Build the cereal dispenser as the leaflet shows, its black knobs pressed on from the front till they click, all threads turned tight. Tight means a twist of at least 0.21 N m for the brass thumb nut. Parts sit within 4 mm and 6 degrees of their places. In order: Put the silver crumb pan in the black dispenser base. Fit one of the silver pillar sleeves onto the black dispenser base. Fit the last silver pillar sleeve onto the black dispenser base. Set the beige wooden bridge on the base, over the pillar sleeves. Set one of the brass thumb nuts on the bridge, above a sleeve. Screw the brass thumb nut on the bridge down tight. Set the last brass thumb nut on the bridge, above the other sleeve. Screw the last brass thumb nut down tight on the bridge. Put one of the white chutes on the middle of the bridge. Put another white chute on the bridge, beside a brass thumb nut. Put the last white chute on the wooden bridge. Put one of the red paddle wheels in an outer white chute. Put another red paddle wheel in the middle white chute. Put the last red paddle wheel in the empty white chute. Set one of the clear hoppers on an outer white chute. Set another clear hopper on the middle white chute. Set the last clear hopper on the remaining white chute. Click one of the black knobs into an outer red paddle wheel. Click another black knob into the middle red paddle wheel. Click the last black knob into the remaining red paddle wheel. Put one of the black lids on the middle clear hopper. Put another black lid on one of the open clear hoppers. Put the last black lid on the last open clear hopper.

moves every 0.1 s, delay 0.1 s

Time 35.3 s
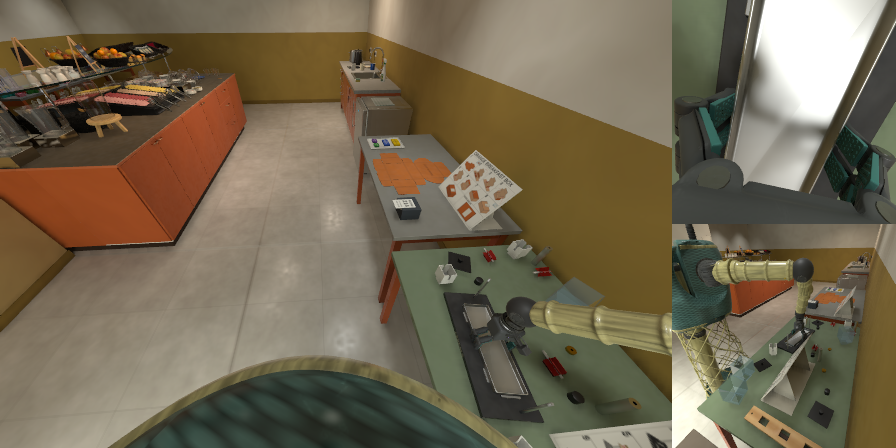C544 R641724324500600496400500507100e675574257 E523543

hold
R500500500500499500512
hold
hold
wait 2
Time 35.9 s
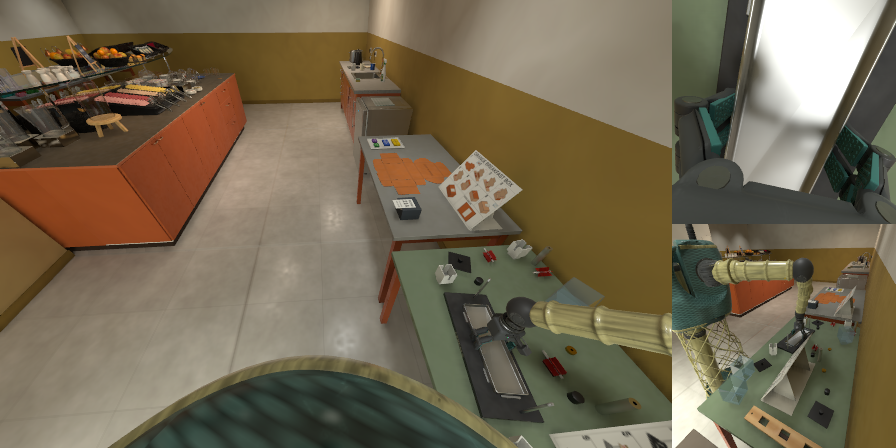C544 R642724324500600496400500506100e675574257 E523543

hold
hold
hold
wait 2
R499486500
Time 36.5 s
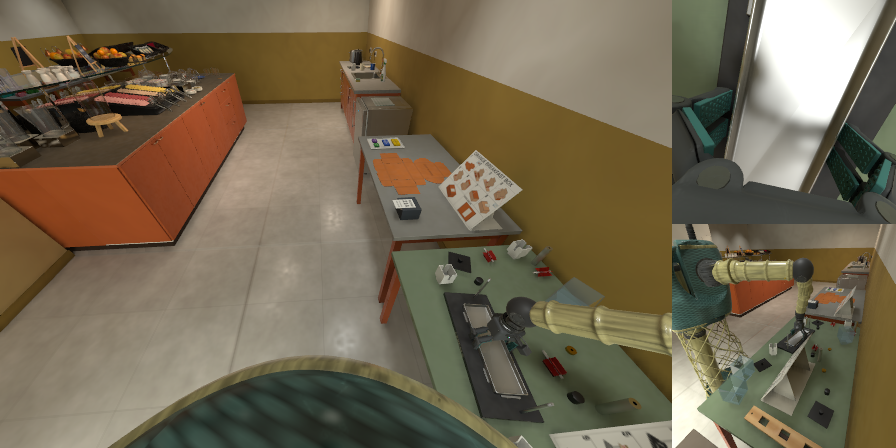C544 R641724324500600496400500506112e675574257 E523543

R499473500
R499466500e504482484
R499467499e504484483
R499479500
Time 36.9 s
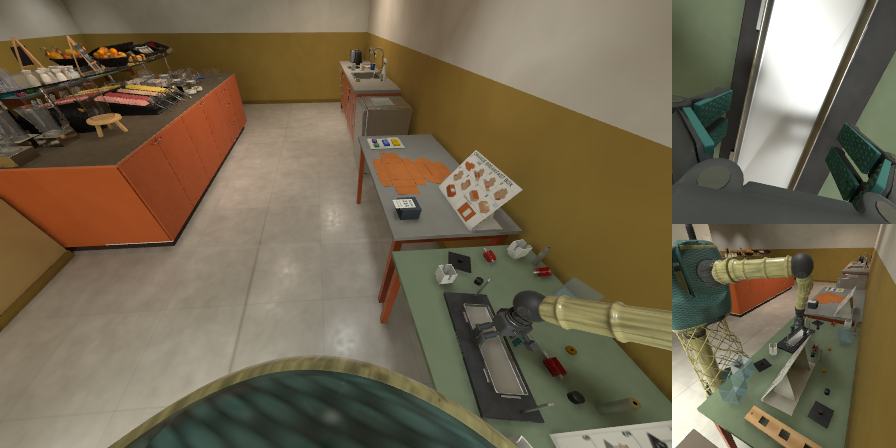C544 R642712324500600497400500506112e676568253 E523543

hold
R499501500
hold
B500500501
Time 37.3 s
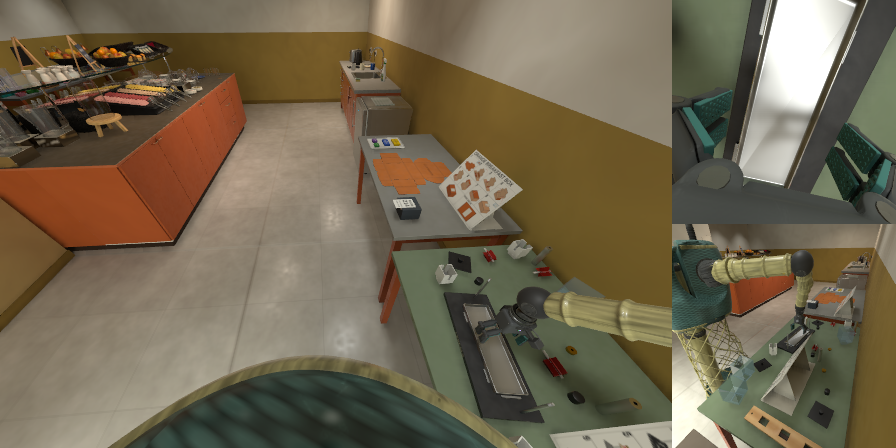C544 R641709324500600496400500506112e677565250 E523543

B500500508
B500500522
R499500502 B500500537
R498500503 B500500550
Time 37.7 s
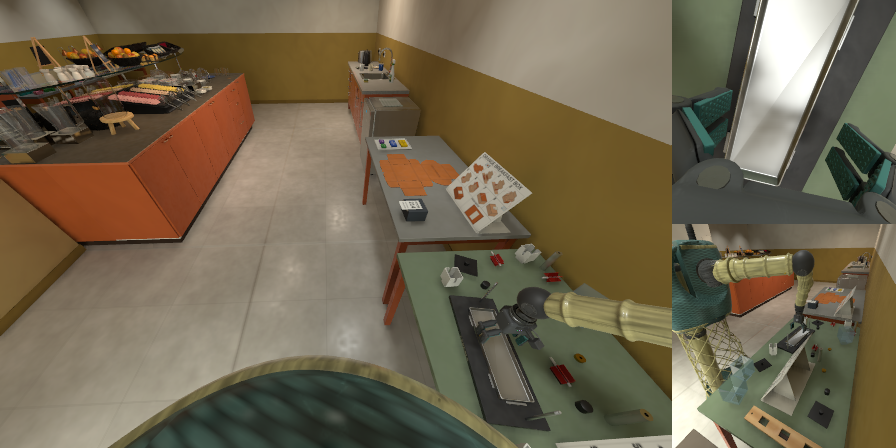C543 R641709324499600497400500506112e677565248 E523543

B500500560
B500500568
R499499500 B500500570
B500500570
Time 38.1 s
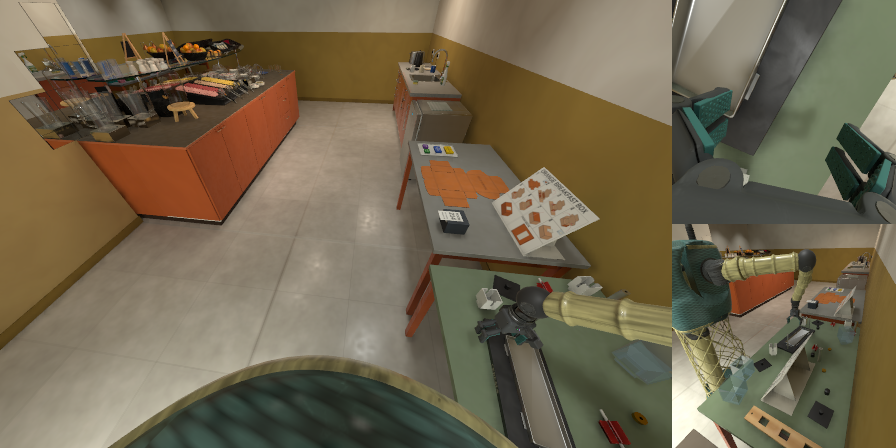C544 R641709324499600496400500506112e677565245 E523543

B500500565
B500500556
B500500545
B500500532
